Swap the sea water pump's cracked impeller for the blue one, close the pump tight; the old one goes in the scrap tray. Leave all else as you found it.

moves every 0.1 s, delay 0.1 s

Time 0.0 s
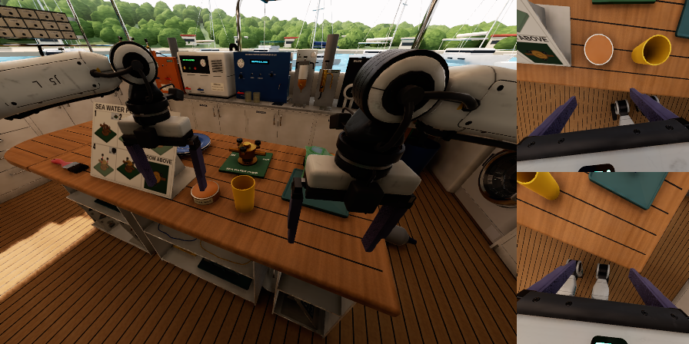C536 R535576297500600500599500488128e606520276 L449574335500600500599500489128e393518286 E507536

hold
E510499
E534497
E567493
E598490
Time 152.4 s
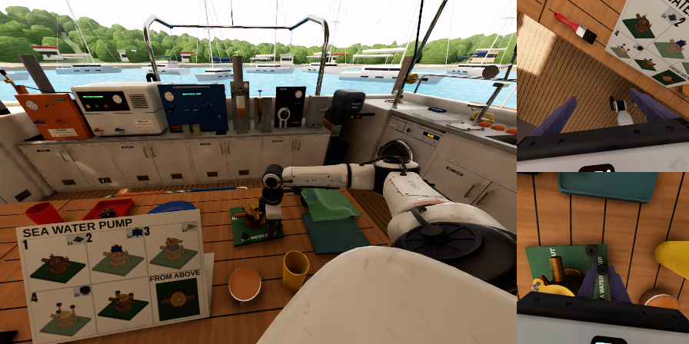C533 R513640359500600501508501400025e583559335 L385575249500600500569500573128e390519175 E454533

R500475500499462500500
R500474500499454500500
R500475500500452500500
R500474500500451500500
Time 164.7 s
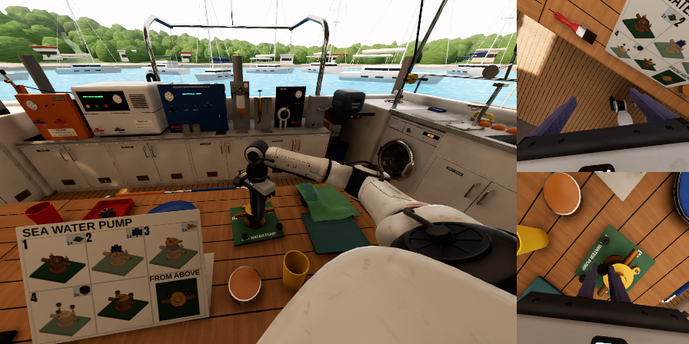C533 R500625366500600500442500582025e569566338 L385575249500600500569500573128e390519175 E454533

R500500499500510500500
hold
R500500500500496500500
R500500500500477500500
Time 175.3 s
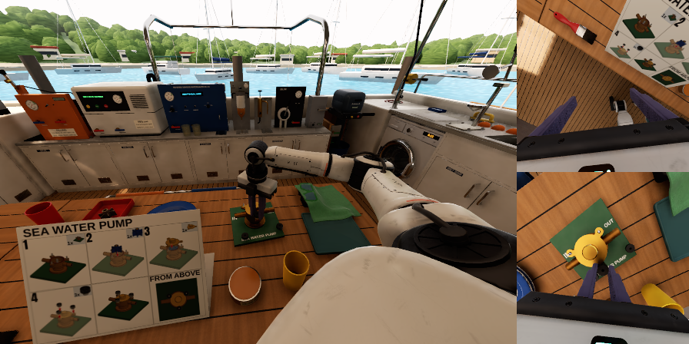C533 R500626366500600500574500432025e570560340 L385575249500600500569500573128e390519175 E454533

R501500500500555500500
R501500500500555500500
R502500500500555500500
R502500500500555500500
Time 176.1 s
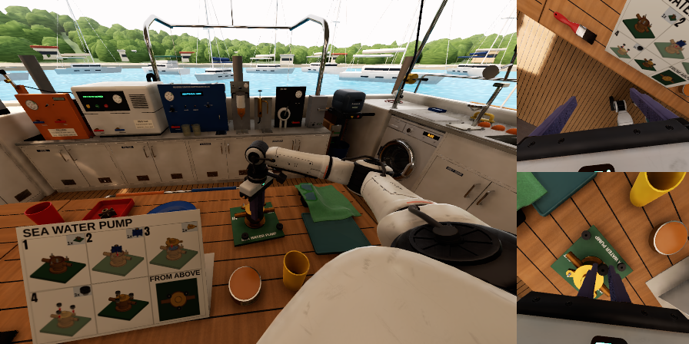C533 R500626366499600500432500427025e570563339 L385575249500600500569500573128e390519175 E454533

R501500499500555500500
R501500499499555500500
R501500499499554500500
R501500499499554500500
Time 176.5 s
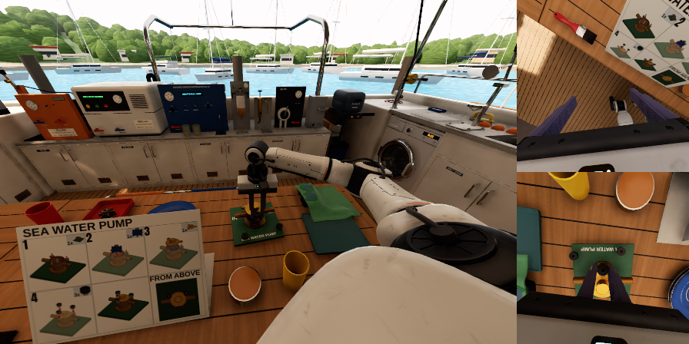C533 R500626366500600501400500501025e570564339 L385575249500600500569500573128e390519175 E454533

R500500499500555500500
R500500499500556500500
R501500500500556500500
R501500500499552500500
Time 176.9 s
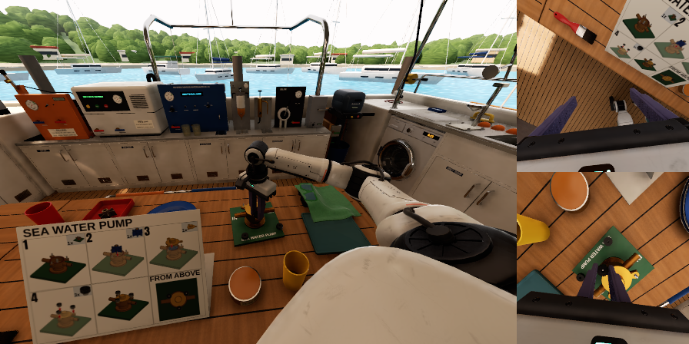C533 R500626366500600501441499581025e570566338 L385575249500600500569500573128e390519175 E454533

R501500499499533500500
R500500499500513500500
hold
hold
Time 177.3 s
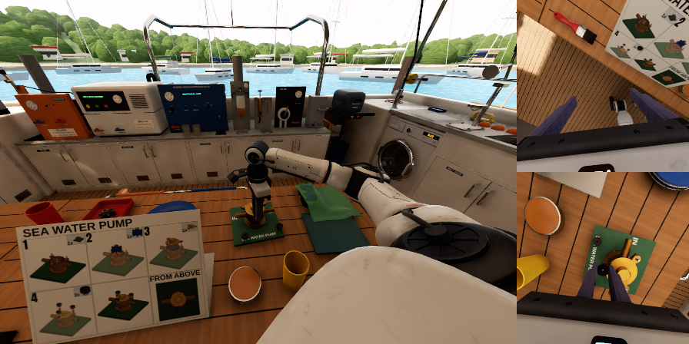C533 R500626366500600500467500594025e570567338 L385575249500600500569500573128e390519175 E454533

R501500499500500500510
hold
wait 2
R500500500500500500500
hold
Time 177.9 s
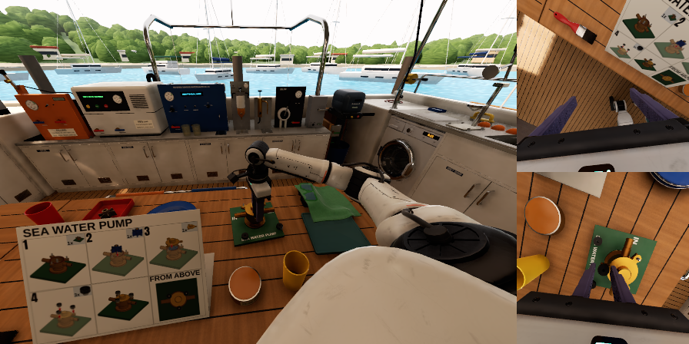C533 R500626366500600500467500594035e570567338 L385575249500600500569500573128e390519175 E454533

R499498500
R499491500500499500500
R499484500500495500500
R497481498500477500500
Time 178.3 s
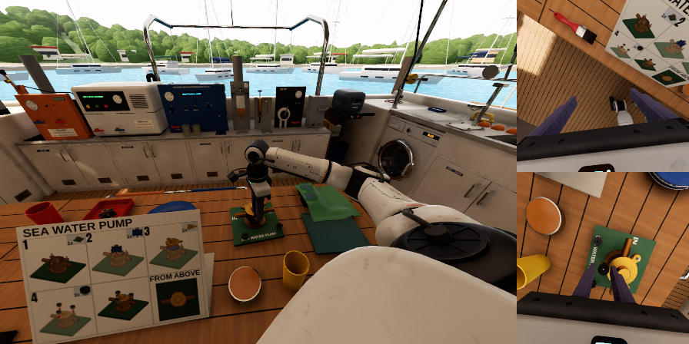C533 R500624366500600500467500594035e569567338 L385575249500600500569500573128e390519175 E454533

R495483495500458500500
R492489492500449500500
R488494489500446500500
R487498488500445500500
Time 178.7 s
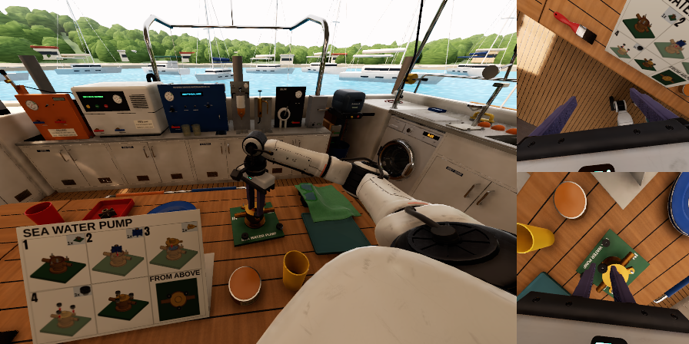C533 R497617364500600500417500555035e567564340 L385575249500600500569500573128e390519175 E454533

R487500488500446500500
R488504488500446500500
R488507489500446500500
R490510492500446500500
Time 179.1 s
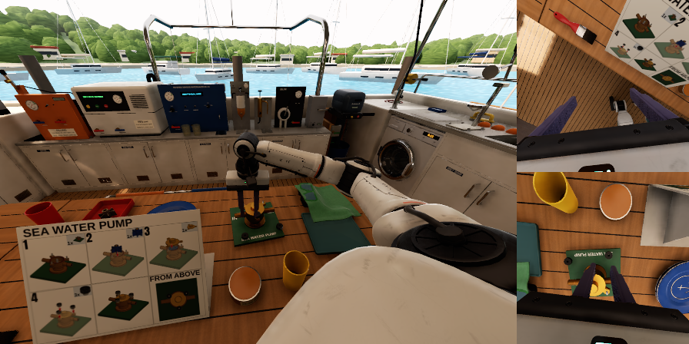C533 R492617359500600500401500486035e564564340 L385575249500600500569500573128e390519175 E454533

R492514494500446500500
R495516496500446500500
R498517498500446500500
R500519499500447500500
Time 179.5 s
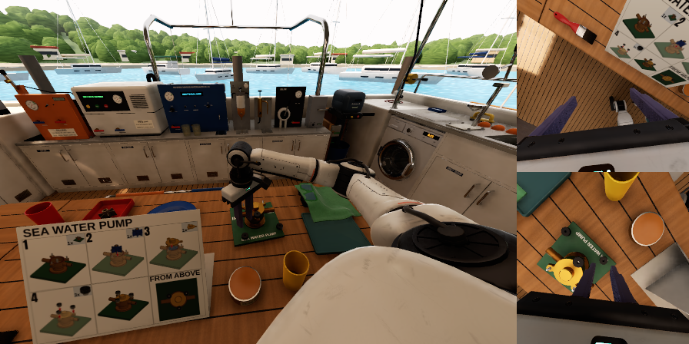C533 R489624356500600500452500412035e562565341 L385575249500600500569500573128e390519175 E454533

R500520500500451501500
R500518500500469501500
R500516500500488500500
R500512500
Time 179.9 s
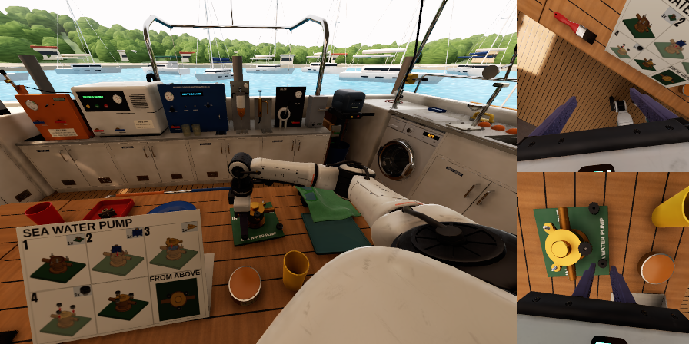C533 R489631355500600500507500400035e562566340 L385575249500600500569500573128e390519175 E454533

R500507500
hold
hold
hold
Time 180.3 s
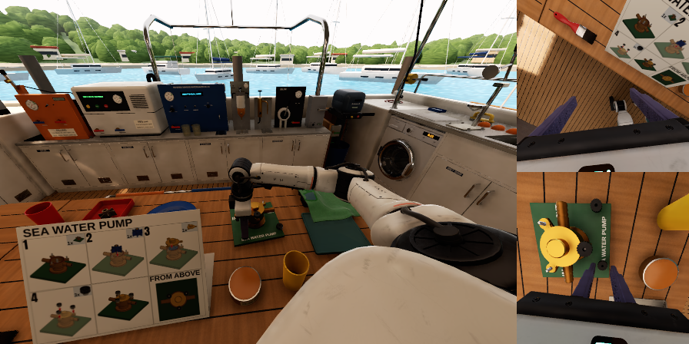C533 R489635355500600500509500400035e562568340 L385575249500600500569500573128e390519175 E454533

R499508501
R499517501
R499520500
R500517500
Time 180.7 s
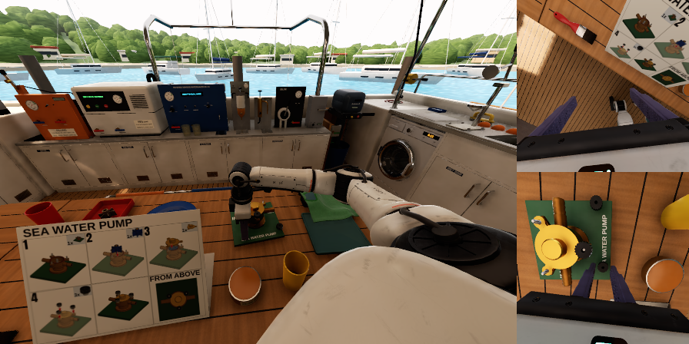C533 R488640356500600500509500400035e562569339 L385575249500600500569500573128e390519175 E454533

R499510500
hold
hold
R501500500500500500465
hold
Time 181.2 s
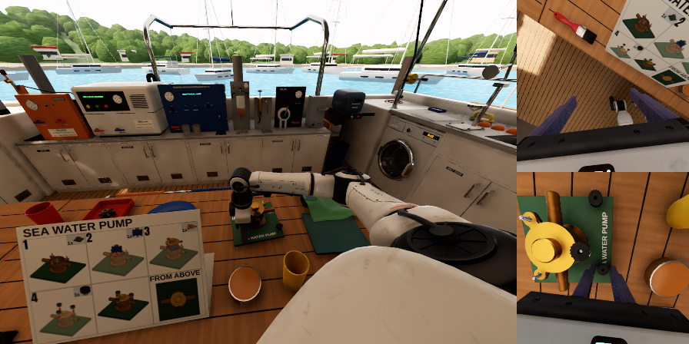C533 R488643356500600500509500400035e561570339 L385575249500600500569500573128e390519175 E454533

R500500500
hold
hold
hold
R500491500500498500500
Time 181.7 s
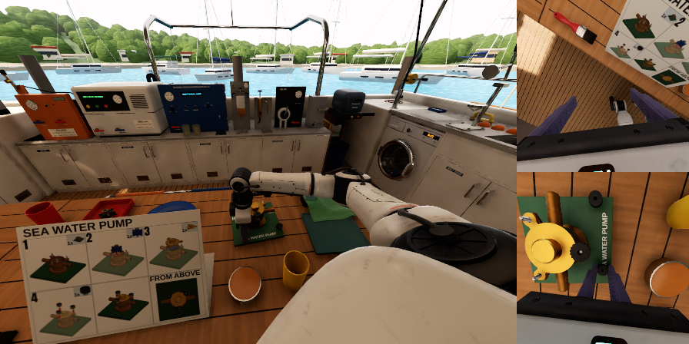C533 R488643356500600500509500400025e561570339 L385575249500600500569500573128e390519175 E454533

R500482500500493500500
R500471500500477500500
R500463500500460500500
R500459501500451500500
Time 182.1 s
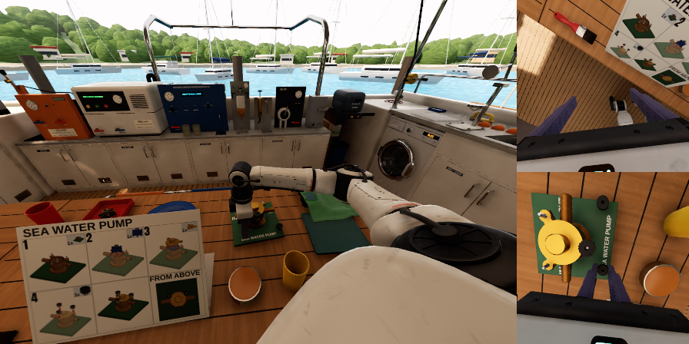C533 R488636356500600500526500403025e562568340 L385575249500600500569500573128e390519175 E454533

R500460503499448500500
R499468514500448499500
R498478525500450499500
R496489533500450499500e487487505
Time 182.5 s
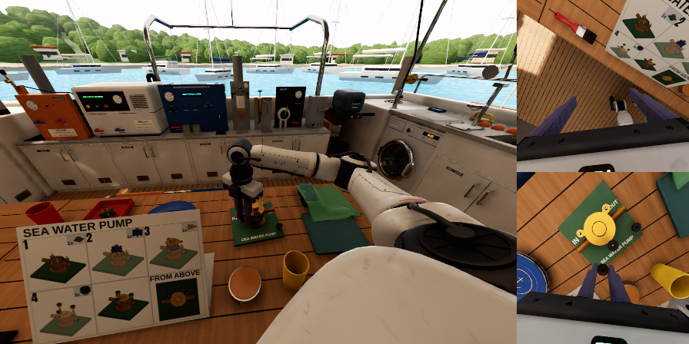C532 R488618360500600500590500457025e560560343 L385575249500600500569500573128e390519175 E454533

R495496538500449500500e486485505
R496500539501452500500
R497503536501458500500
R497508526501473500500
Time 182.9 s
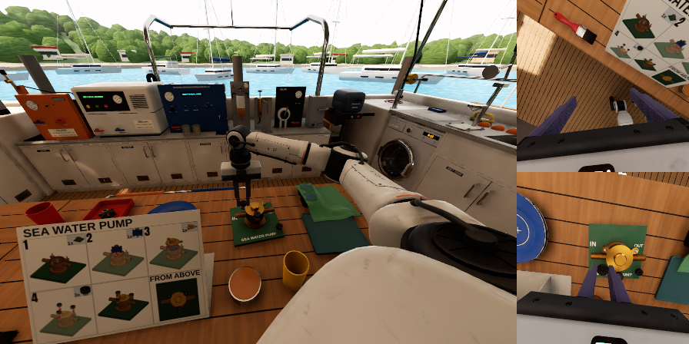C533 R486616376500600499596500528025e552555344 L385575249500600500569500573128e390519175 E454533

R498512515501489501500
R499510506
R500507502501500500500
hold
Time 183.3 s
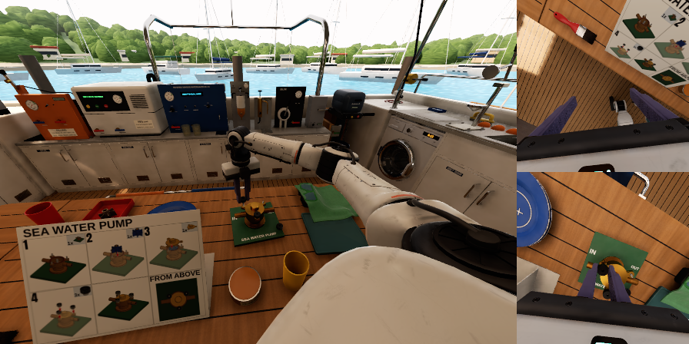C533 R485620382499600499590501544025e551556344 L385575249500600500569500573128e390519175 E454533

hold
hold
hold
R501502499
R501503499
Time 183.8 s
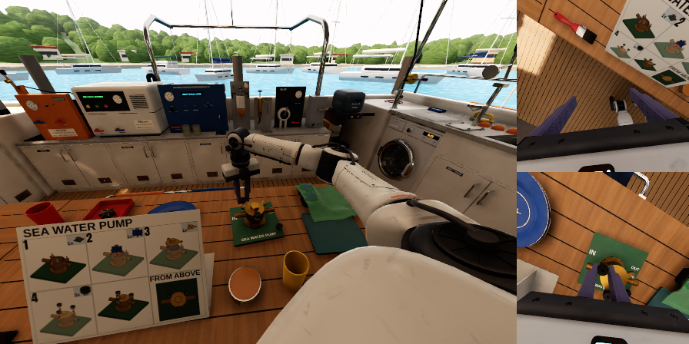C533 R485621382500600500590500544025e550556344 L385575249500600500569500573128e390519175 E454533

R501504500
R500504500
R500505500
R500506500
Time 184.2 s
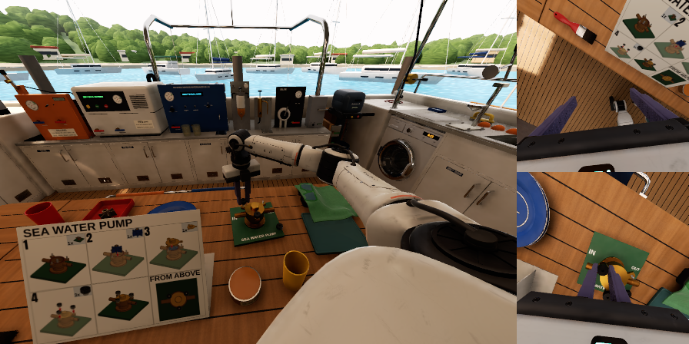C533 R486622382500600500590500544025e551557344 L385575249500600500569500573128e390519175 E454533

hold
hold
hold
R500502500
R500504500
